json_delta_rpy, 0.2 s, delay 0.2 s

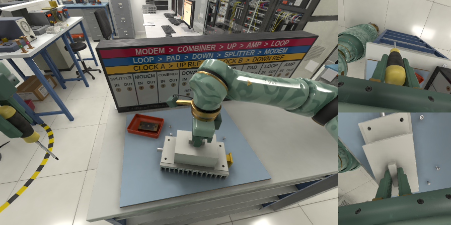R 395 -127 132, 0 0 -100, 97 -26 0, 14. L 394 291 264, -1 0 -100, 100 4 -1, 29. Base. Head -7 44. Camera 162 -10 492, 71 -9 -70, -12 -99 0

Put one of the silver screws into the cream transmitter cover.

{"right": {"position": {"x": 0.8, "y": 0.2, "z": -1.2}, "rotation": {"roll": -0.4, "pitch": 0.0, "yaw": 0.0}, "grip": 0.27}, "left": {"grip": 0.00}}
